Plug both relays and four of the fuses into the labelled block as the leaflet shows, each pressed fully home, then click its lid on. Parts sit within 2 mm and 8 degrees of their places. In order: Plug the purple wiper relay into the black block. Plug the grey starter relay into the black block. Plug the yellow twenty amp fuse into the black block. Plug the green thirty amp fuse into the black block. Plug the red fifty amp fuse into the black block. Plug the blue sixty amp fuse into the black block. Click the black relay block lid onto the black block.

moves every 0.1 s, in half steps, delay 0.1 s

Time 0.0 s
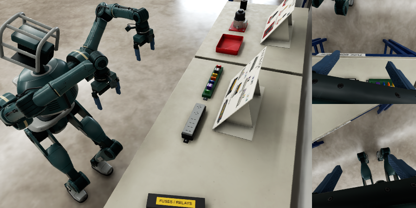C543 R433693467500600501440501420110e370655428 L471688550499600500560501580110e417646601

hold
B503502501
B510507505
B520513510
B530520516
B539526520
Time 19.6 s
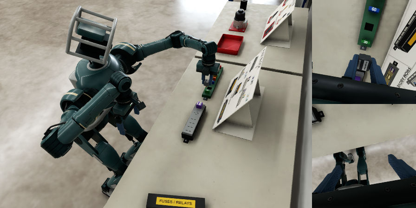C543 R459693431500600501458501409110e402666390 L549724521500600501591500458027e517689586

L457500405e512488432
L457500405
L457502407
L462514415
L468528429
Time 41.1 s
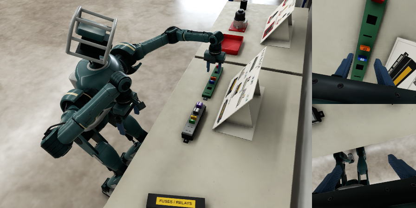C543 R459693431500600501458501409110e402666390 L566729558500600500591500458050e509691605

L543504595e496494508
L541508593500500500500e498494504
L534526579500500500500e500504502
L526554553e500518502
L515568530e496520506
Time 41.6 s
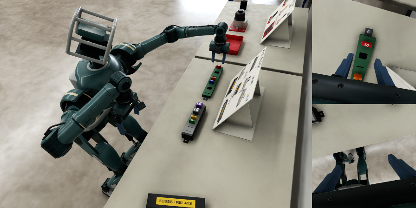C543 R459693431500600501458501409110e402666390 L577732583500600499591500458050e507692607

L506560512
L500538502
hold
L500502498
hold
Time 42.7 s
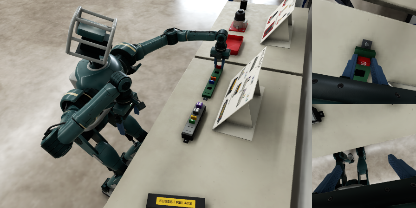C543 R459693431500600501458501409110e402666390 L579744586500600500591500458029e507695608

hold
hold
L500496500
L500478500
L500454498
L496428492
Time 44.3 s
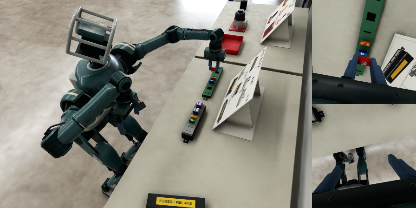C543 R459693431500600501458501409110e402666390 L563723551500600500591500458028e511689601

L457500405
L457500403
L457500403
L457500403
L455500403
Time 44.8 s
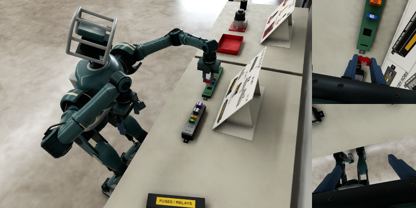C543 R459693431500600501458501409110e402666390 L551723525500600500591500458028e516687589

L457500405e516490430
L457500405e512488428
L457500405e508488426
L455502403
L457500403
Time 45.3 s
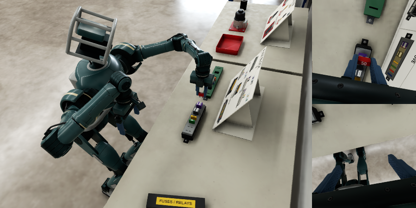C543 R459693431500600501458501409110e402666390 L538724497500600500591500458028e520685565

L457500403
L457500405500500500500
L457502405
L460512413e482498420
L466524427e482504434
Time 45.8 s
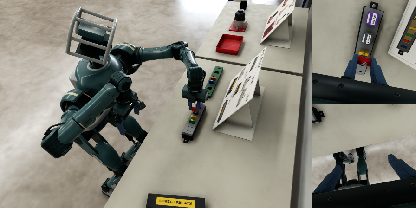C543 R459693431500600501458501409110e402666390 L527724473500600501591501458028e517684546

L481536457e489510466
L493540482e498516490
L500526496e502514500
hold
hold
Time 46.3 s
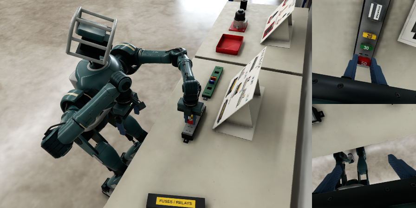C543 R459693431500600501458501409110e402666390 L522732463500600500591500458028e515687537

hold
L500506502
L498514502
L498518500
L500518500
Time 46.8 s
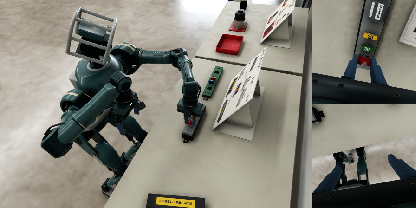C543 R459693431500600501458501409110e402666390 L522734463500600500591500458028e515688537

L502512500
hold
hold
hold
L500510500
L500518500
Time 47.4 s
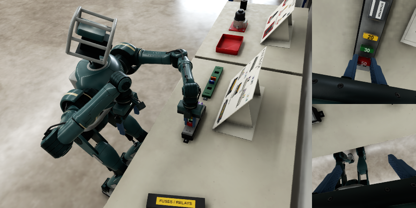C543 R459693431500600501458501409110e402666390 L522736463500600500591500458028e516689537

L500522502
L500522502
L500522502
hold
L500506500
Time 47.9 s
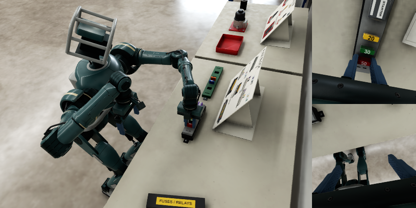C543 R459693431500600501458501409110e402666390 L522738463500600500591500458028e516690538

L500496500
L500494500
hold
hold
L500500500
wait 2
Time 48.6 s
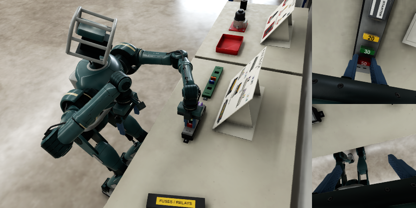C543 R459693431500600501458501409110e402666390 L522738463500600500591500458028e516690537

hold
L500500500500500500510
L500500500500500500507
hold
hold
L500490502500500500515
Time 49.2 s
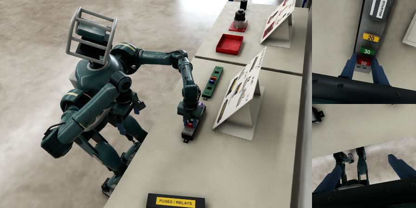C543 R459693431500600501458501409110e402666390 L522738463500600500591500458035e516690537

L502464508
L511450526
L526460557
L538478585
L543492595e517496590
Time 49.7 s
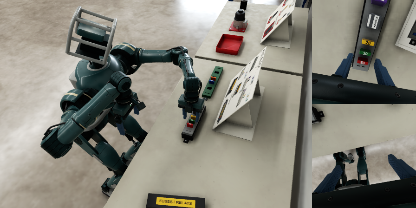C543 R459693431500600501458501409110e402666390 L524730469500600500591500458050e517687543

L543498595
L543500595
L545500597
L545500597
L545500597
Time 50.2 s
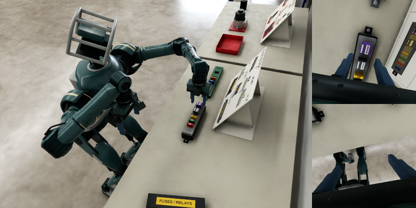C543 R459693431500600501458501409110e402666390 L536728495500600500591500458050e520688567

L543502597e488502576
L543502595e484500572
L543500595
L545500597
L545500597
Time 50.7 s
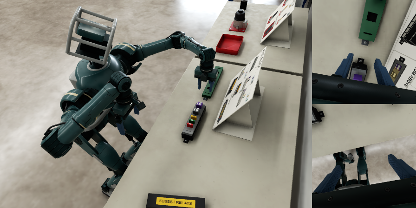C543 R459693431500600501458501409110e402666390 L548729521500600500591500458050e517690587

L543502595
L541508593
L538522583e481506539
L528550559e485512530
L515566534
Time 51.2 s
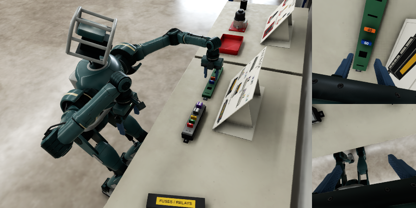C543 R459693431500600501458501409110e402666390 L560731545500600500591500458050e511692600

L506562514
L502546504
L500522500
hold
hold
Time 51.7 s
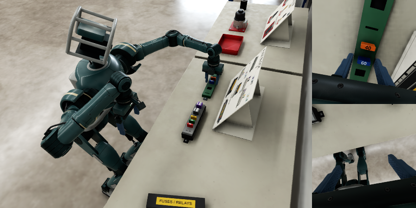C543 R459693431500600501458501409110e402666390 L562744550500600500591500458050e510696604

hold
L500498500500500500460
L500498500500500500460
L500500500500500500460
L500500500500500500460
hold
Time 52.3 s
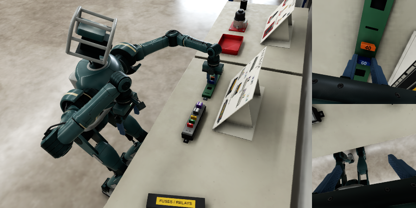C543 R459693431500600501458501409110e402666390 L562744550500600500591500458029e510696604

hold
hold
L500482500
L500458498
L498432492
L491414482
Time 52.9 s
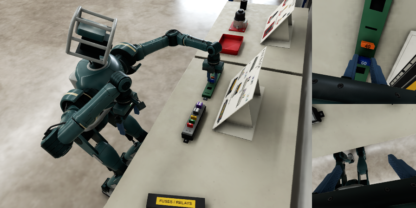C543 R459693431500600501458501409110e402666390 L562740550500600500591500458028e510695603

L481422459
L468448429e517472462
L461476411
L457492405
L455500403
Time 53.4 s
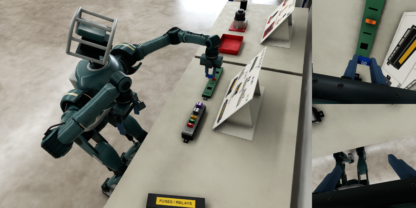C543 R459693431500600501458501409110e402666390 L556723536500600500591500458028e514688595

L457502403
L457500403e516490440
L457500403e514486434
L457500403
L457502403
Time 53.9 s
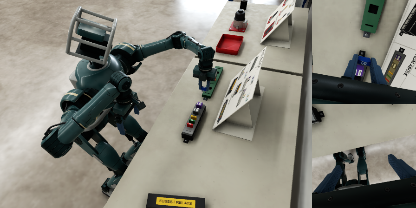C543 R459693431500600501458501409110e402666390 L544723510500600500591500458028e519686578

L455500403
L455500403
L457500403e494488418
L457500403
L457500403
